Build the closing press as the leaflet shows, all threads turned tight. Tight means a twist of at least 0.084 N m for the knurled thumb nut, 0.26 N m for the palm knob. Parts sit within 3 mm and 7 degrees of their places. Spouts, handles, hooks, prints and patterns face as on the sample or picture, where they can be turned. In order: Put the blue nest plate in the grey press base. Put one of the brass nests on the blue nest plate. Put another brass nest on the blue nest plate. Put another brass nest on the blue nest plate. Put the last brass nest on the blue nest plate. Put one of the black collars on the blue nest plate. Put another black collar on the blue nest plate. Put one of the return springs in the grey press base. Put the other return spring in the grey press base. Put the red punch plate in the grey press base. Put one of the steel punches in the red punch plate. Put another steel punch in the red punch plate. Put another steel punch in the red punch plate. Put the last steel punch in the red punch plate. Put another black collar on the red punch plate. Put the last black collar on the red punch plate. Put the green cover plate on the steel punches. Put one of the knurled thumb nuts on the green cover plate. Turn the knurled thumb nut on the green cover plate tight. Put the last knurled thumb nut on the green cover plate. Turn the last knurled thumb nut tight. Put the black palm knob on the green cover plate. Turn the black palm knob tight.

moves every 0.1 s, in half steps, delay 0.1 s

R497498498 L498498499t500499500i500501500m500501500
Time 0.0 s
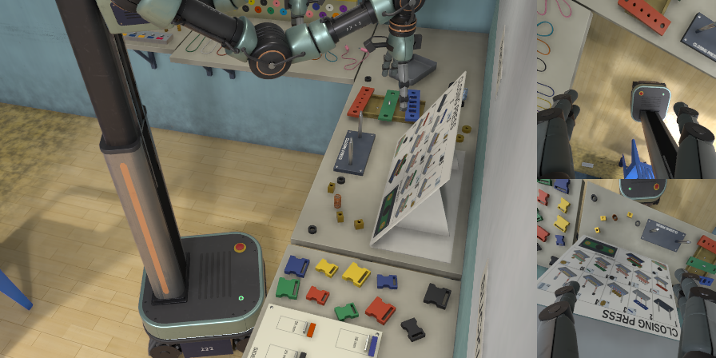C543 R561687529500600500494500600126t500425646i512574647m488574647e485651519 L506711642500600500506500400126t500575645i512426647m488426647e430677642

L494500503t500491500i500509500m500509500
L486504508500504500500t500488500i500512500m500512500
R498498499 L470512520500508500500t500489500i500511500m500511500
L455520532500512500500t500491500i500511500m500511500
L438528546500516500500t500493500i500511500m500511500
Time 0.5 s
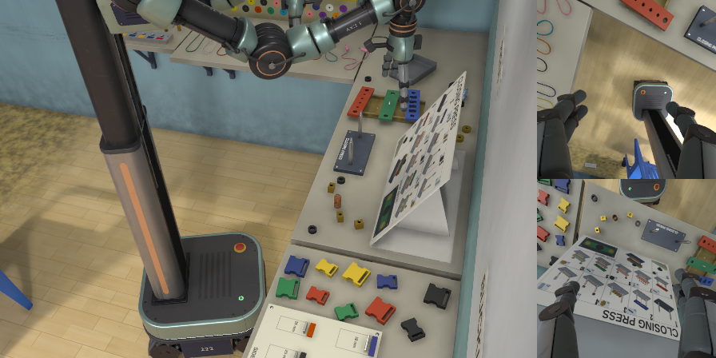C543 R561687529500600500494500600126t500425646i512574647m488574647e485651519 L503713645500600500502500400108t500563646i512438647m488438647e427677645

L430532553500518500500t500494500i500511500m500511500
L424536559500520500500t500494500i500511500m500511500
L424538559500520500500t500494500i500511500m500511500
L430538553500520500500t500493500i500511500m500511500
L435536547500518500500t500492500i500504500m500504500
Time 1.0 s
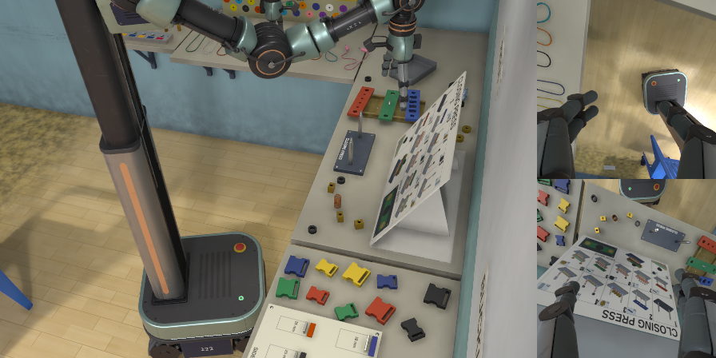C543 R561686529500600500494500600126t500425646i512574647m488574647e485651519 L485722659500600500485500401082t500554646i512454647m488454647e408667667

L446532539500514500500t500491500i500505500m500505500
L456528530500512500500t500491500
L471522518500510500500t500502500i500501500m500501500
L483516509t500493499i500509499m500509499
L491508504501502498500t500497500i500501500m500501500
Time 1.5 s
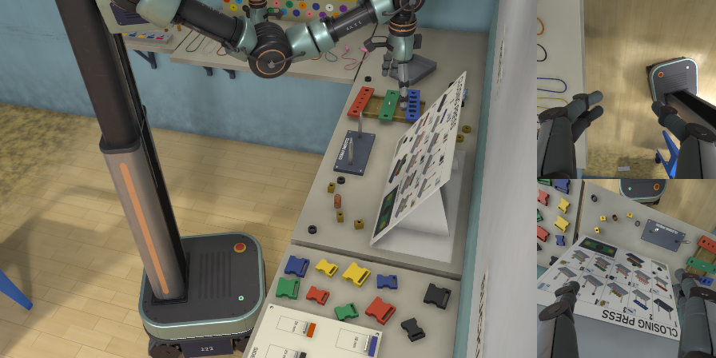C543 R561687529500600500494500600126t500425646i512574647m488574647e485651519 L474730667500600500474500404068t500545646i512460647m488460647e398653680

hold
L498498499t500498500
hold
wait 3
L496496495
L496494495
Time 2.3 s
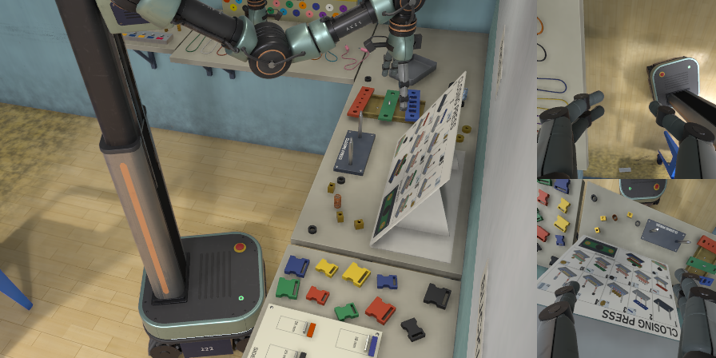C543 R561687529500600500494500600126t500425646i512574647m488574647e485651519 L473731668500600500473500404062t500540646i512461647m488461647e397653680

hold
hold
hold
B500501498
B501504492
B503508483
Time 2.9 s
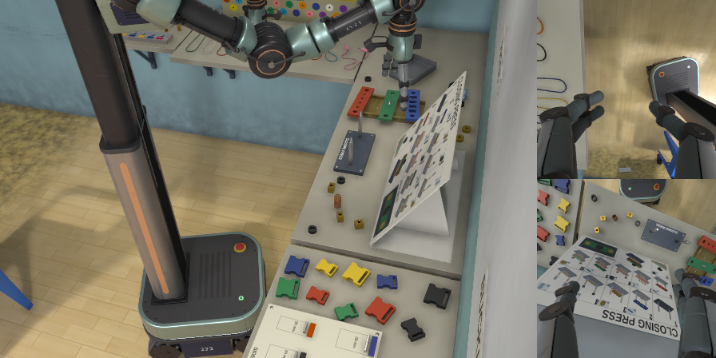C543 R561687529500600500494500600126t500425646i512574647m488574647e485651519 L473731668500600500473500404062t500540646i512461647m488461647e397653680

B504512473
B505515465
B506519457
B508522449
B510526441
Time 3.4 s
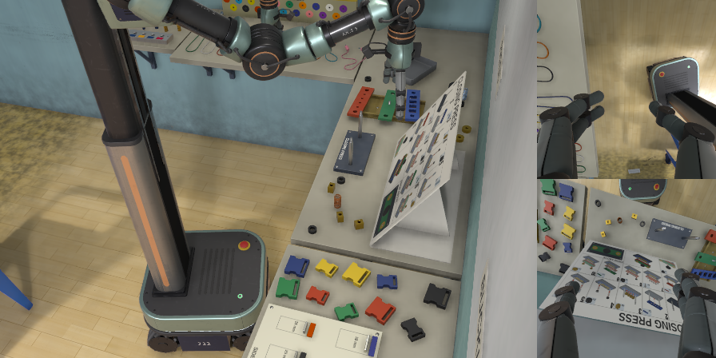C543 R559687519500600500505500600126t500425646i512574647m488574647e482651518 L485730666500600500463500407062t500540646i512461647m488461647e411653687

B511528436
B511531430
B512532426
B513534421
B514536417
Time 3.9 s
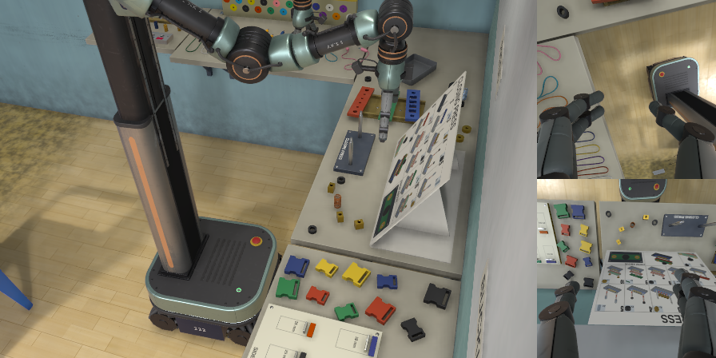C543 R550687499500600500528500596126t500425646i512574647m488574647e475651515 L513731659500600500443500418062t500540646i512461647m488461647e445653697

B514536416
B515537414
B515537415
B515537414
B514535417
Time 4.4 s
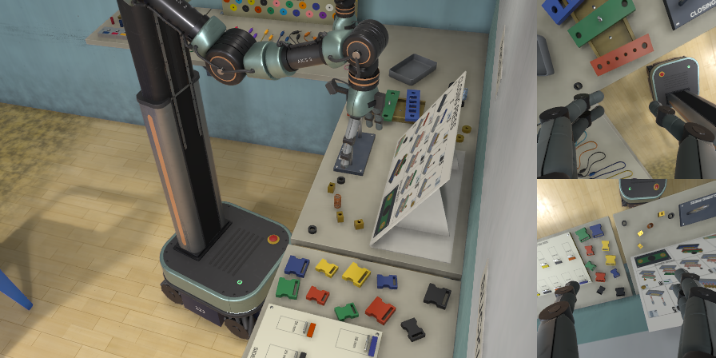C543 R531687477500600500556500583126t500425646i512574647m488574647e465651515 L545730640500600500420500440062t500540646i512461647m488461647e492653697

B513534420
B513534423
B512532428
B511529433
B510527437
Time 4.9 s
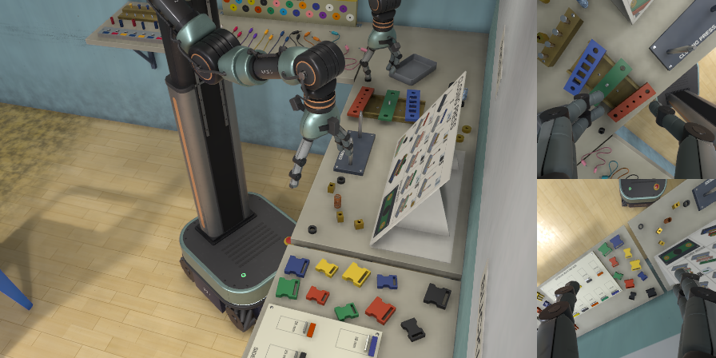C543 R509687462500600500577500564126t500425646i512574647m488574647e456651517 L568731615500600500406500465062t500540646i512461647m488461647e533653684

B509524445
B507521452
B506517461
B504514468
B503510476
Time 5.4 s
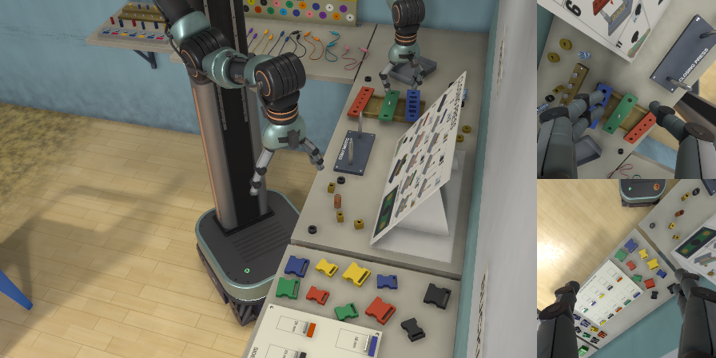C543 R492687456500600500588500548126t500425646i512574647m488574647e450651520 L580731594500600500401500483062t500540646i512461647m488461647e558653669

B502506485
hold
L497498501
hold
hold
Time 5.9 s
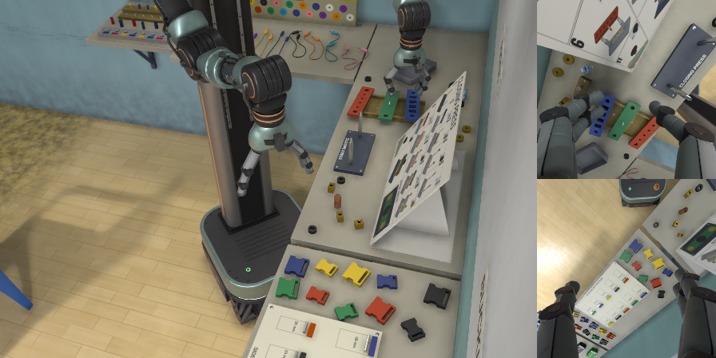C543 R487687455500600500590500543126t500425646i512574647m488574647e449651521 L582731589500600500401500488062t500540646i512461647m488461647e564653664

hold
hold
R497504501 L497504501
R497518501e501516498 L497516501e497522498
R495532502e501534498 L497530501e501536498
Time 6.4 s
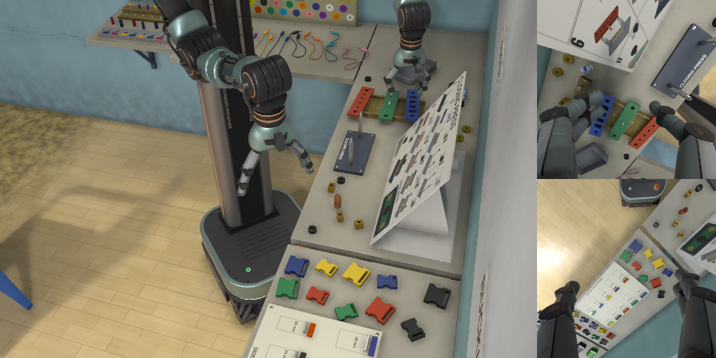C543 R487687455500600500590500543126t500425646i512574647m488574647e449651521 L582731589500600500401500488062t500540646i512461647m488461647e563653664

R495536502e501540498 L497534501e504540500
R497526501e501528498 L497526501e503532499
hold
hold
hold
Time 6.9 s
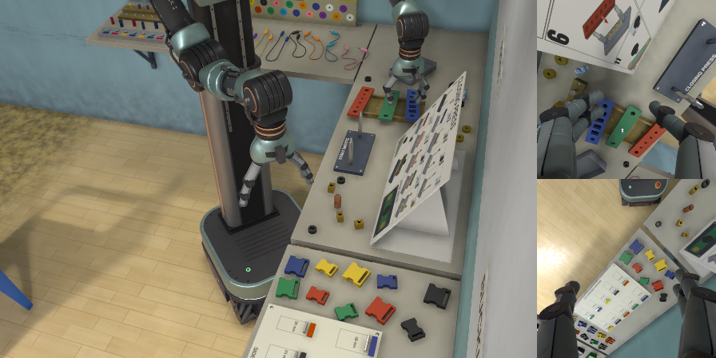C543 R487694455500600500590500543126t500425646i512574647m488574647e449659521 L582738589500600500401500488062t500540646i512461647m488461647e564660664

hold
hold
L501502510500502500500
L508508523500504500500
L515516543500510500500
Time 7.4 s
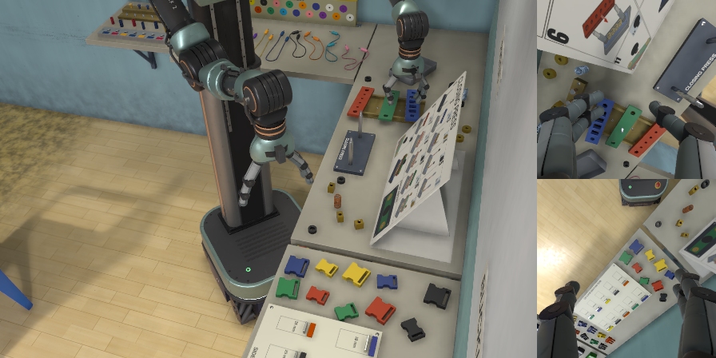C543 R487694455500600500590500543126t500425646i512574647m488574647e449658521 L582738590500600500401500488062t500540646i512461647m488461647e564659665

L521522562500514500500
L528528577500518500500
L534532587500520500500
L535536590500520500500
L533536589500520500500
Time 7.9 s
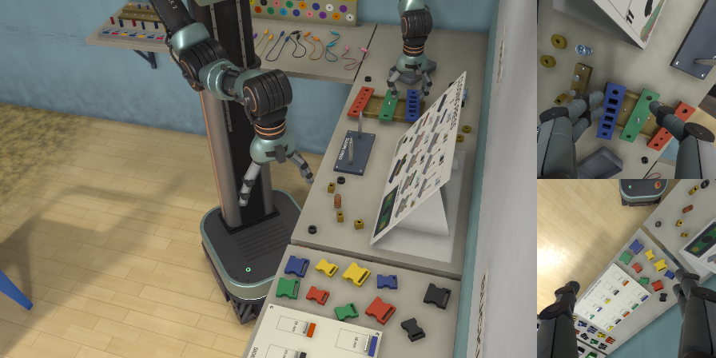C543 R487694455500600500590500543126t500425646i512574647m488574647e449658521 L588745606500600500400500502062t500540646i512461647m488461647e573644671

L530534583500520500500
L527532575500518500500
L522530560500514500500
L514524544500510500500
L507518529501508498500
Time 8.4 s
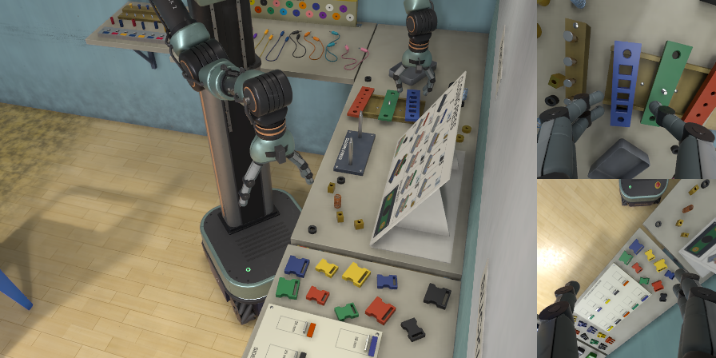C543 R487694455500600500590500543126t500425646i512574647m488574647e449658521 L597755626500600500402500518062t500540646i512461647m488461647e574637674

L503514515
L500506504500502500500
hold
hold
hold
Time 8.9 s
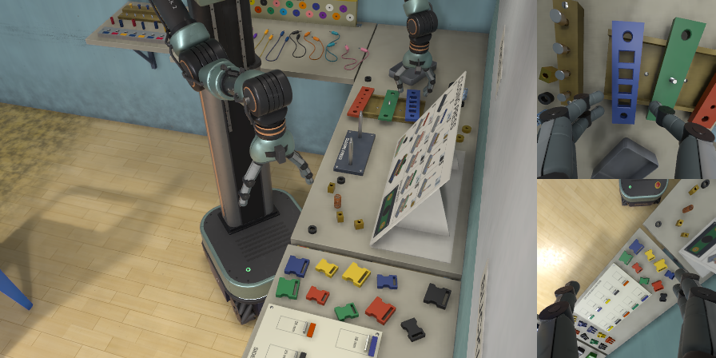C543 R487694455500600500590500543126t500425646i512574647m488574647e449658521 L598758630500600500402500522062t500540646i512461647m488461647e572639675

hold
L499506502t500495500i500505500m500505500
L502518501
L502532501t500495500i500505500m500505500
L499538502t500495500i500505500m500505500
L497532501t500495500i500505500m500505500
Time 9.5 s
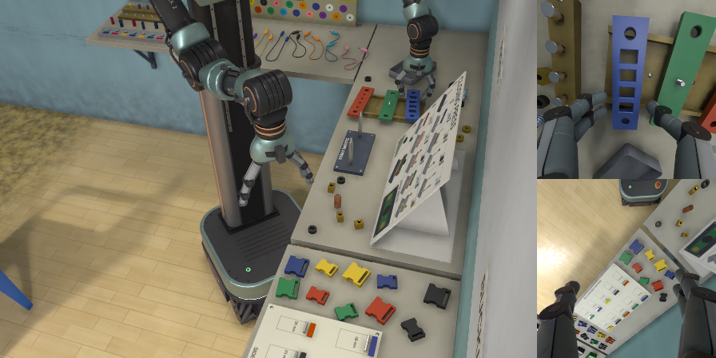C543 R487694455500600500590500543126t500425646i512574647m488574647e449658521 L599763630499600500402499522053t500535646i512466647m488466647e568645675

L497520501t500495500i500505500m500505500
L497508501t500495500i500506500m500506500
Lt500495500i500506500m500505500
Lt500494500i500506500
Lt500500499i500501500m500505500
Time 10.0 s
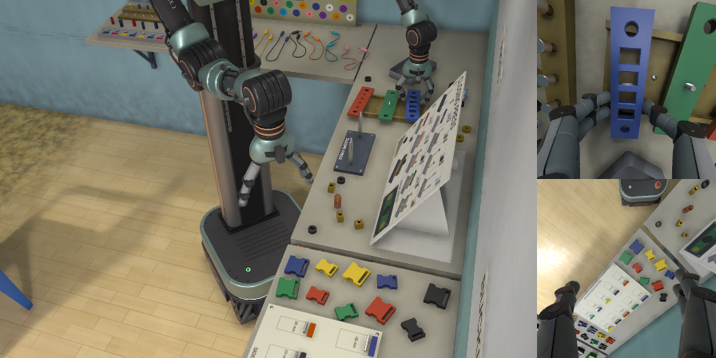C543 R487694455500600500590500543126t500425646i512574647m488574647e449658521 L599767629501600500402500522042t500530646i512471647m488470647e564651673

Li500500499
L496500503t500500499
L496490503m500505500
R497498501 L493478501t500490498i500509498m500506499
L485456485500502500500t500480494i500516496m500513496
L471442466t500472490i500522494m500519494
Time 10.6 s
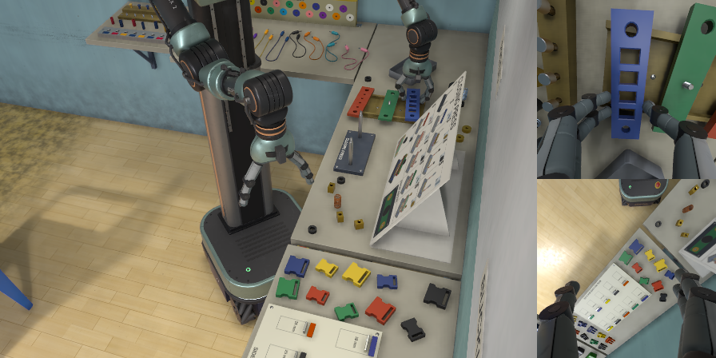C543 R487694455500600500590500543126t500425646i512574647m488574647e449658521 L599765630500600500402500522041t500530645i512472646m488472647e565649674

L456440444500504500500
L444446428499504502500t500475490i500521493m500519494
L441454421500504500500t500488496i500513496m500513497
L441462424500504500500t500513509i500492505m500493505
L461476451t500512510i500493506m500494506
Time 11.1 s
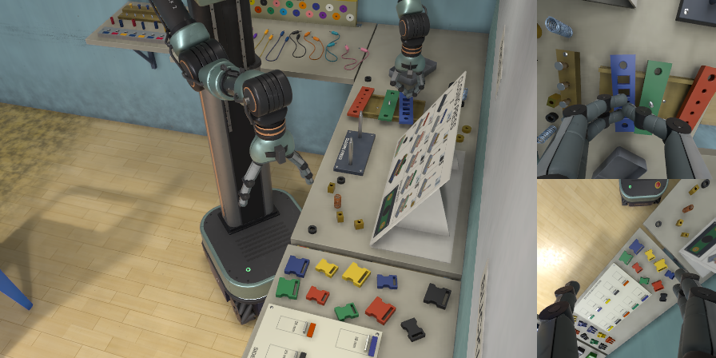C543 R487694455500600500590500543126t500425646i512574647m488574647e449658521 L588752615500600500403500525000t500502636i512494640m488492641e570643674

Lt500510508i500495505m500495505
L497498501t500501503m500501502
L499498502t500497501i500503501m500504501
Lt500495500i500504500m500505500
Lt500495500i500505500m500506500
